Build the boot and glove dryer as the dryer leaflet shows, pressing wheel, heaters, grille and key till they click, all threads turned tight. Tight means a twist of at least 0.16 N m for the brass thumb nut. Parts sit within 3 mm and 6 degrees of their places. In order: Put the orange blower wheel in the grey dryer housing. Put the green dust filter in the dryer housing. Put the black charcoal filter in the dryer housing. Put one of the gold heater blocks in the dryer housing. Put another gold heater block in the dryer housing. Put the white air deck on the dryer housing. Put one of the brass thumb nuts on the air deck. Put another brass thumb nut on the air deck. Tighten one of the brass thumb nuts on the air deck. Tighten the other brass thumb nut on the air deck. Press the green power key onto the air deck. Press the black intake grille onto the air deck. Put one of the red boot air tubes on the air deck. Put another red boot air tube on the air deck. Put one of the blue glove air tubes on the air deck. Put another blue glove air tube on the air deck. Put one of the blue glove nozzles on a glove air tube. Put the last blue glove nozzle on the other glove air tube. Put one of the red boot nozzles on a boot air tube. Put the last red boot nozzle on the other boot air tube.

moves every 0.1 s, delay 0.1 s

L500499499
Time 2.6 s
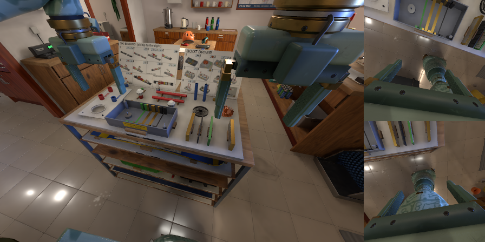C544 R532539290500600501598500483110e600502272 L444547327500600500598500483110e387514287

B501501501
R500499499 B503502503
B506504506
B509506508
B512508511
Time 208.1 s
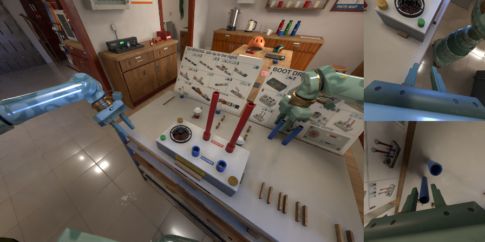C544 R610600343501600501491501400025e616534271 L447598333551584480462501407031e378550283

R500499499500500500500
hold
hold
R500500500
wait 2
R500496499
R499489499
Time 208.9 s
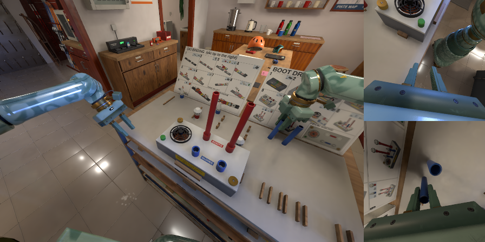C544 R610599343501600501491501400019e616534271 L447598333551584480462501407031e378550283

R498480496500499500500
R496474491500498500500
R490474479500495500500
R484479464500492500500
R480484455499490500500
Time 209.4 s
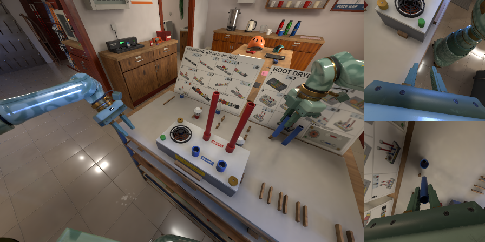C544 R605588334502600502499502400019e622526262 L447598333551583480462501407031e378550283

R478486452499490501500
R477487452499490501500
R476487453499489500500
R474486455499488500500
R470485458499488501500
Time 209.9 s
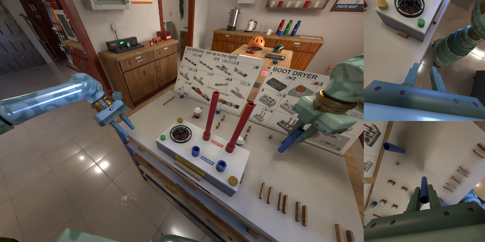C544 R592580308501600502520502402019e631524246 L447598333551584480462501407031e378550283

R465484463499487501500
R459483470499486500500
R455483477499485500500
R453482482499485500500
R451482489499485501500
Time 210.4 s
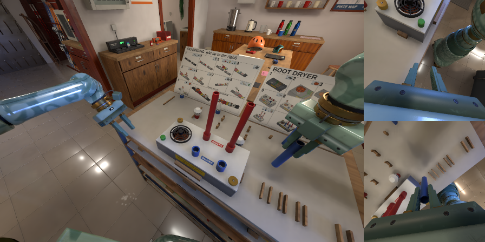C544 R570571293501600502545501411019e627518249 L447598333551584480462501407031e378550283

R449482496499485501500
R449483504499486501500
R449484512500487501500
R451485519500488501500
R452486523500488501500
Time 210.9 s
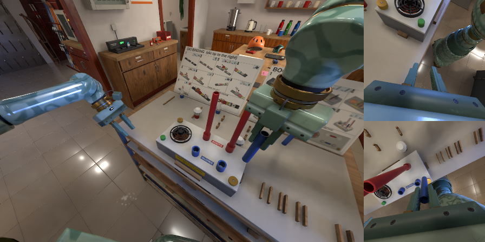C544 R542562297501600501566500425019e609508269 L447598333551584480462501407031e378550283

R452487524500489501500
R452487525500489501500
R454496524500489501500
R458510522501490501500
R469522516501493501500
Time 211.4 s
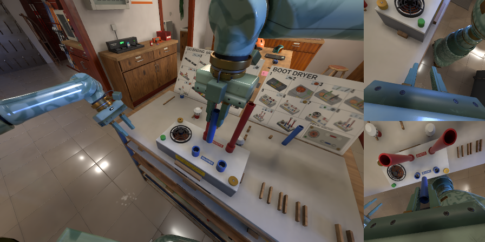C544 R518559310501600500580500440019e585505282 L447598333551584480462501407031e378550283

R484530508
R495529503
R499522500
R500512499
R500505500
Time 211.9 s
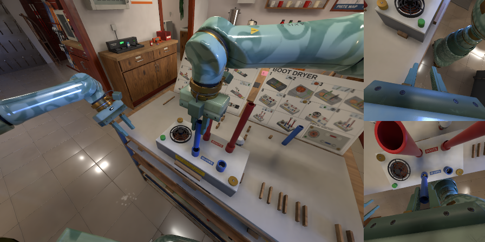C544 R513572312500600501582500442019e582512286 L447598333551584480462501407031e378550283

R500501500
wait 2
R500500499
R500503500
R500505500
R501505500
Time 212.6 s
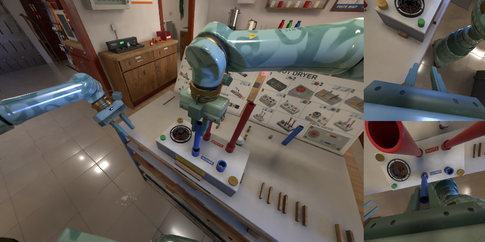C544 R513573312500600501582501442019e582513287 L447598333551584480462501407031e378550283

R501505499
R500505499
R500505499
R500505499
R500505500
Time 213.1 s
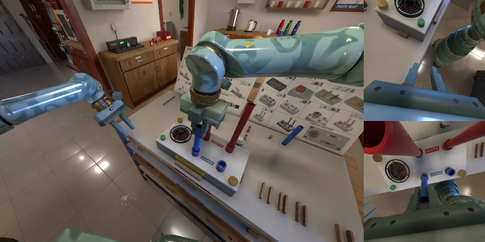C544 R514577312500600501582500442019e582515287 L447598333551584480462501407031e378550283

R500505500
R500505499
R500505499
R500505500
R500505500
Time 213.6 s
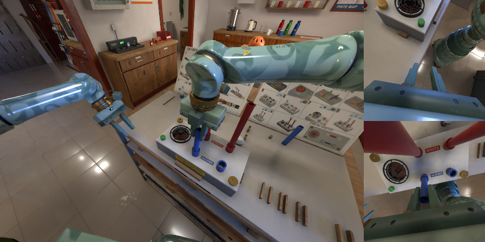C544 R514580312500600501582500442019e582517288 L447598333551584480462501407031e378550283

R500505499
R500505499
R501505500
R501505500
R500505499
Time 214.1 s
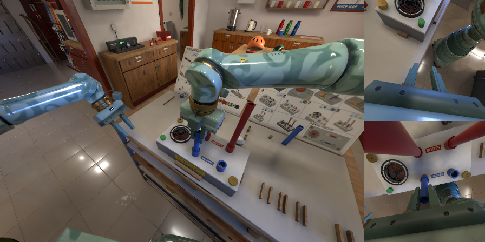C544 R514583312500600501582500442019e582519289 L447598333551584480462501407031e378550283

R500505499
R500503500
hold
hold
R500501500500500500515
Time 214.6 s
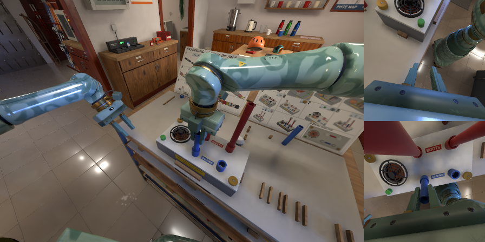C544 R514584312500600501582500442019e582519289 L447598333551584480462501407031e378550283

R500500500
R500499500
hold
hold
R500498499
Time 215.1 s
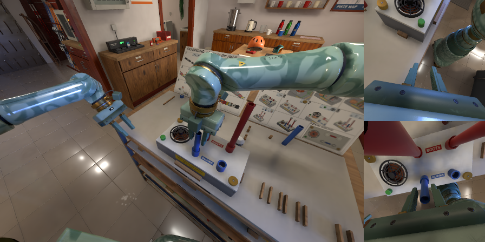C544 R514584312500600501582500442034e582519289 L447598333551584480462501407031e378550283

R500494499
R500487499
R500477500
R501467499
R503458497
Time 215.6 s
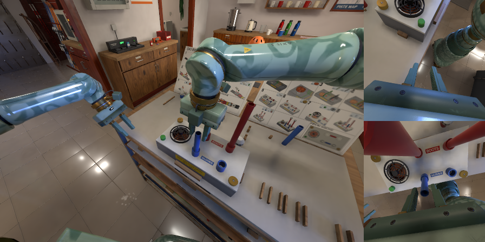C544 R514572312500600501582500442034e582513287 L447598333551584480462501407031e378550283

R508456494500501500500
R522469486500505500500
R537486477500509500500
R545499473499510500500
R546506472499510500500
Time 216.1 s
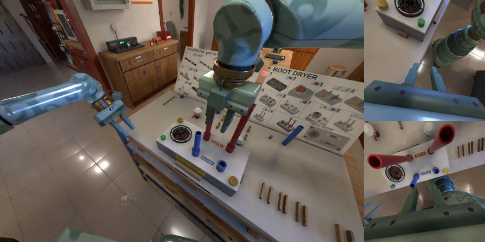C544 R528561303499600501575501433034e596506277 L447598333551584480462501407031e378550283

R544509472500510499500
R544510472500511499500
R546510474499511499500
R548510478499511499500
R550511485499512499500
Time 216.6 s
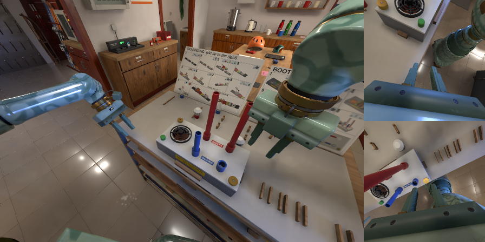C544 R554566289500600501560501420034e620512259 L447598333551583480462501407031e378550283

R551512493499513500500
R551512501500514500500
R550512507500514499500
R550512512500514499500
R549512516500514499500
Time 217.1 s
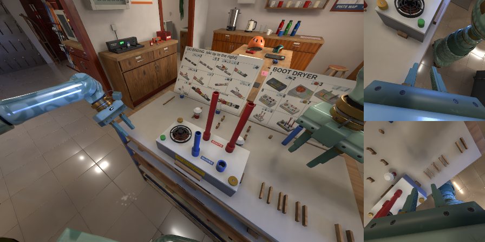C544 R582572291499600501537501407034e633523239 L447598333551584480462501407031e378550283

R546511522500514499500
R542511529500513499500
R537511536500512499500
R533510540500511499500e493497521
R531509542500511499500e490494526
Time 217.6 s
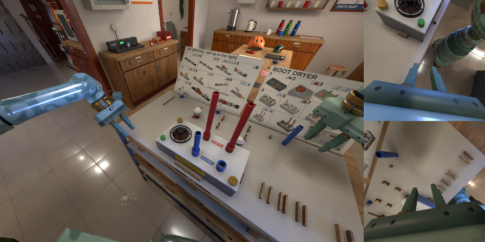C544 R603578308499600500514500401034e633525241 L447598333551584480462501407031e378550283

R530509543501510499500e489498528
R530510543501510499500
R529510542501510499500
R524510535501508499500
R518510527501506499500
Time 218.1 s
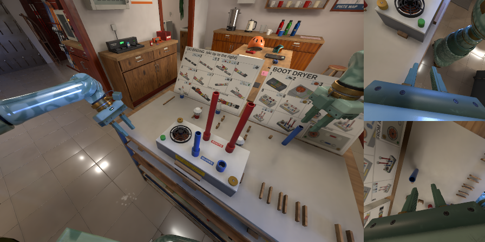C544 R619582330499600500496500400034e625526257 L447598333551584480462501407031e378550283

R512511517501504499500
R506512508500502499500
R502508502500501499500
R501503500
hold
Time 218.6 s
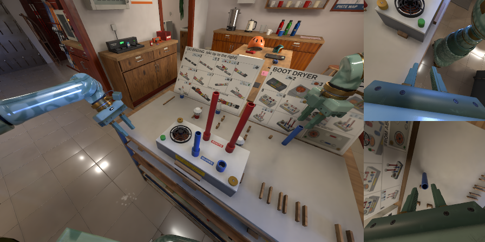C544 R622587335500600500492500400034e623528262 L447598333551584480462501407031e378550283

hold
R500506499
R499512499500500499500
R499518499
R500521499
R500518499
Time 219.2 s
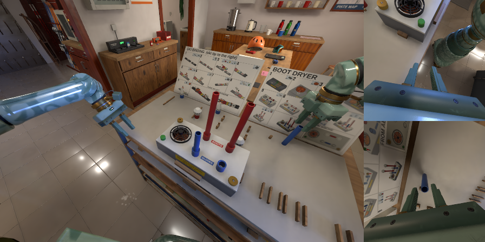C544 R622593334501600500492500400034e623532262 L447598333551584480462501407031e378550283

R500514500
R500511499
R500508499
R500505499
R500501500
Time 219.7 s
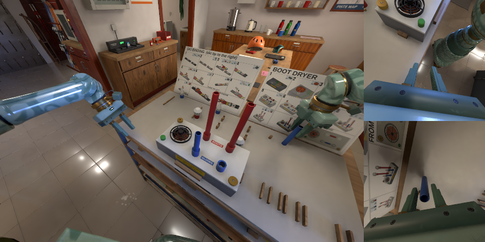C544 R622600334501600500492500400034e624534262 L447598333551584480462501407031e378550283

hold
hold
R500499499501500500466
hold
hold
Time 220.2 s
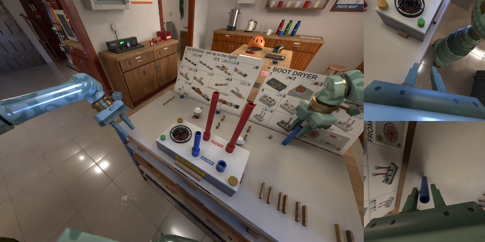C544 R622600334501600501492501400019e624534262 L447598333551584480462501407031e378550283

R500500500
hold
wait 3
R500499499
R500493499
R499485499
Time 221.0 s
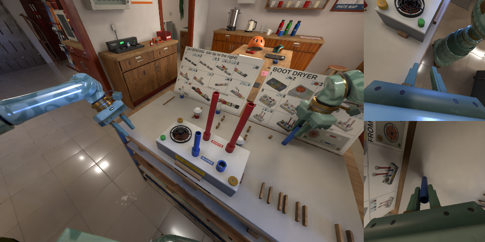C544 R622600334501600501492501400019e624534262 L447598333551584480462501407031e378550283

R496478496500499500500
R492473490499497500500
R483476478499492500500
R475480466500488500500
R471483461500487500500
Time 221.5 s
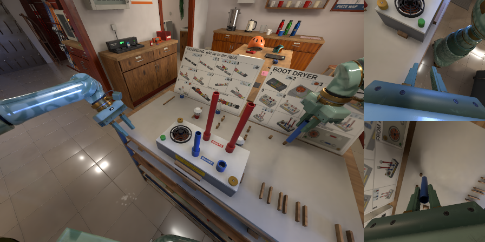C544 R616588327501600501500501400019e628528253 L447598333551584480462501407031e378550283

R468485460499486500500
R466485463499486501500
R464485465499486501500
R461484468499485501500
R458484472499484501500
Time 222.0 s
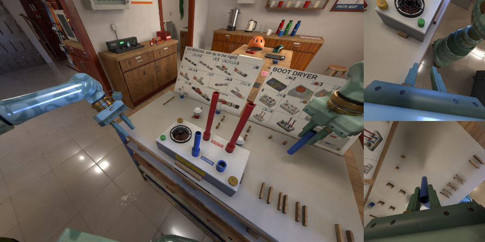C544 R598580307501600502527501404019e632525243 L447598333551584480462501407031e378550283

R456484476499484500500
R455484480499485500500
R453484484499485501500
R451483488500484501500e485482522
R450484493500485501500e479481528
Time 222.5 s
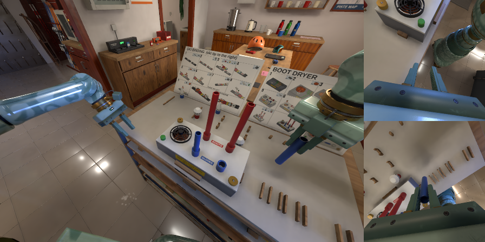C544 R573571296501600501554500416019e627518250 L447598333551584480462501407031e378550283

R450484498499485501500e473482533
R449485502499485501500e470483534
R449486504500486501500
R450492505500486501500
R453501504500487501500
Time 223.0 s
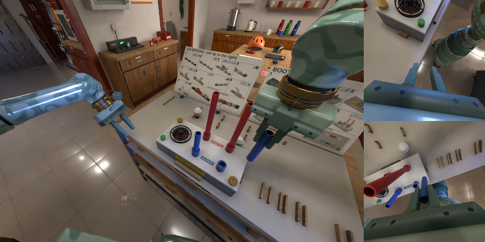C544 R546563296501600501575500434019e610509268 L447599333551584480462501407031e378550283

R468513503500492501500
R484523502500496501500
R494522501
R499516500
R500508499
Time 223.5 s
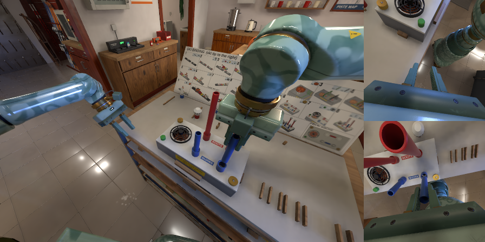C544 R534572298500600501582500442019e603513276 L447599333551584480462501407031e378550283

hold
hold
hold
R499500500
R499503500500500501500
R500505500
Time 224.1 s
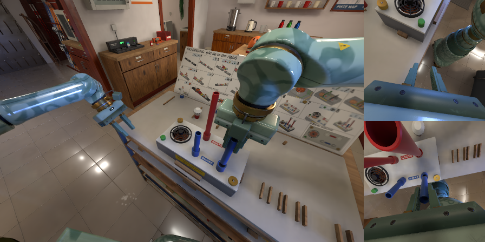C544 R534573298500600501582501442019e603514276 L447599333551584480462501407031e378550283

R500505500
R500505500
R500505500
R500505500
R500505499
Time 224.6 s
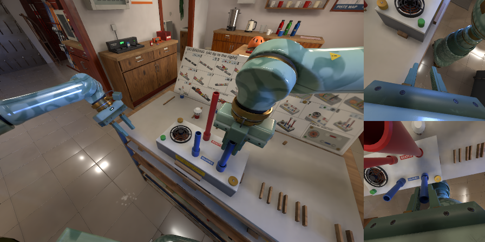C544 R534577298499600501582501442019e604515277 L447599333551584480462501407031e378550283

R500505499
R500505500
R500505500
R500505500
R500505500
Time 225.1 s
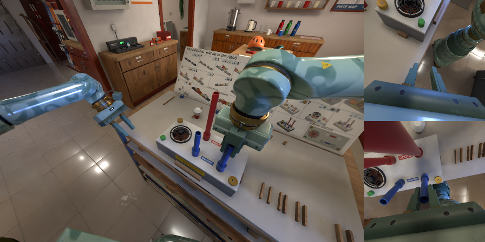C544 R534580298500600501582501442019e604517278 L447599333551584480462501407031e378550283

R500505499
R499505499
R500505500
R500505500
R500505500
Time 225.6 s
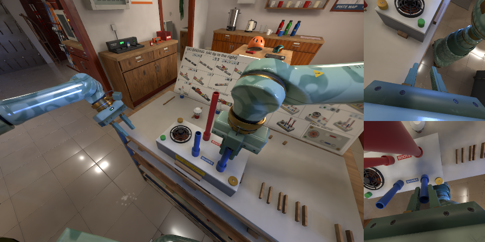C544 R534583298500600501582501442019e604519278 L447599333551584480462501407031e378550283

R500505500
R500504500
R499502499
hold
hold
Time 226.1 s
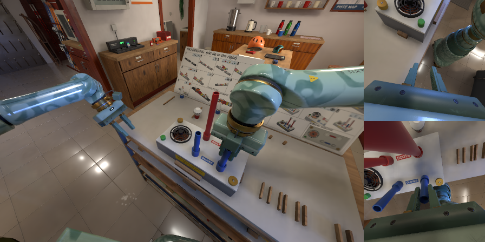C544 R534584298500600501582501442019e603519279 L447599333551584480462501407031e378550283

R500500500500500501515
R500499500
hold
hold
hold
R500499499
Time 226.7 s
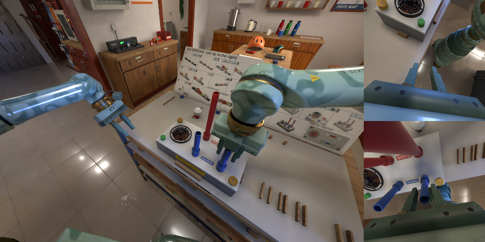C544 R534584298499600501582501442034e604520278 L447599333551584480462501407031e378550283

R500494499
R500488500
R500478500
R501469499
R507465495
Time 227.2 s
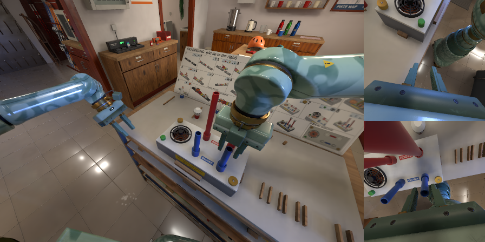C544 R534575298499600501582501442034e604514276 L447599333551584480462501407031e378550283

R514468491
R526486484500501500500
R537506478
R542518478499501499500
R542522481499502499500
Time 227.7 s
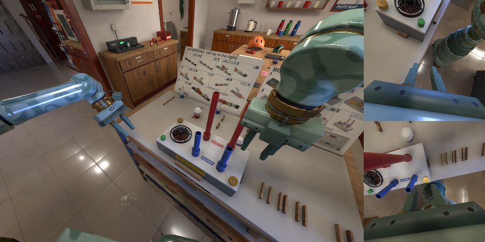C544 R550571289499600501581501441034e618514263 L447599333551584480462501407031e378550283

R542523487
R543524493500502500500
R543525502
R542525511499502499500
R539524520
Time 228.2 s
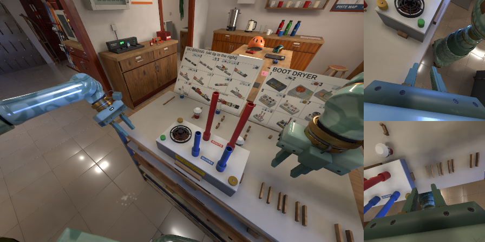C544 R573584288499600500579501438034e632526244 L447598333551584480462501407031e378550283

R536523526500502499500
R533522530
R530521532
R525520530501501500500
R520519525
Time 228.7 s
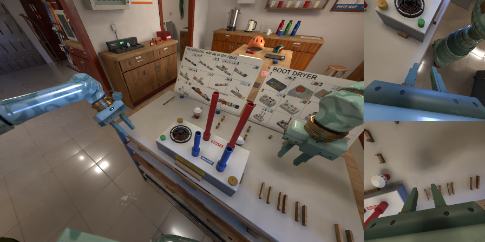C544 R591596304499600500577501437034e633531245 L447599333551584480462501407031e378550283

R513517516500501499500
R506513507
R502507502
R501503500501500500500
R500500500
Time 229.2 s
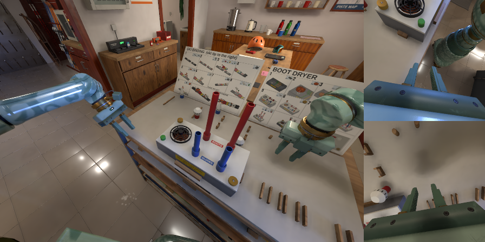C544 R594601308499600500577500436034e632533247 L447599333551584480462501407031e378550283

hold
hold
hold
B501502496
B502508485
B504517470
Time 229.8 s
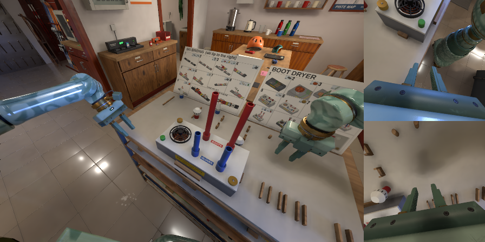C544 R594601308499600500577501436034e632533249 L447598333551584480462501407031e378550281

B507525455
B509532444
B510536437
B511537433
B511537433
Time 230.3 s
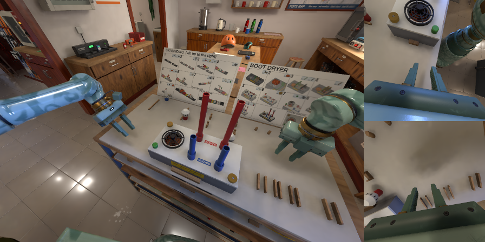C544 R594601308499600500577501436034e632533247 L447599333551584480462501407031e378550283

B510535438
R500500500 B509530446
B507523458
B504515473
B502506488
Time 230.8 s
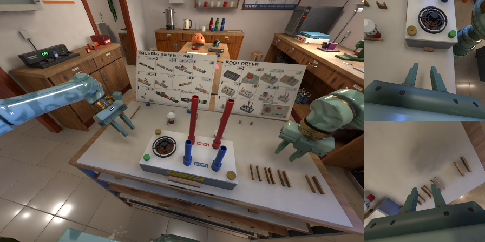C544 R594601308499600500577501436034e632533247 L447599333551583480462501407031e379550283

hold
hold
hold
hold
L505499504500496500512
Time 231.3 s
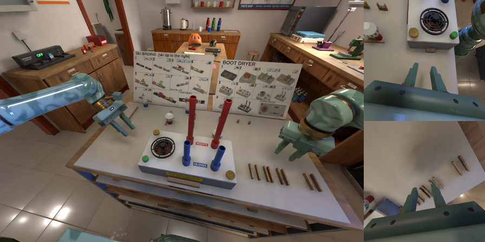C544 R594601308499600500577501436034e632533247 L447599333551584480462501407031e378550283

L512498510500492500500
L519497516500487500500
L525497522500482500500
L529497527500477500500
L532496530501475500500
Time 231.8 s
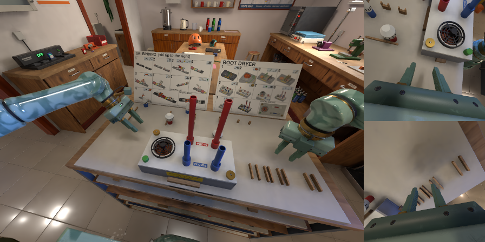C544 R594601308499600500577501436034e632533247 L458597343555583494490500400043e383551289

L534496532501474500500
L534496532500473500500
L533496532500473500500
L533496532501474500500
L533496531501474500500e528492521
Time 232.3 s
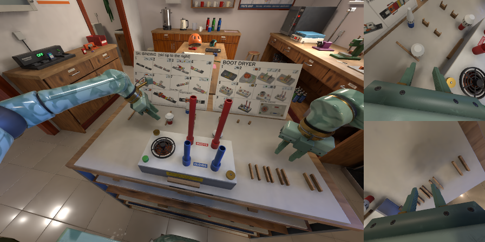C544 R594601308499600500577501436034e632533247 L479595362550584523543499410043e395551300

L532496531501473500500
L531496532501473500500
L531496532501473500500
L531495531501474500500
L531496530501474501500
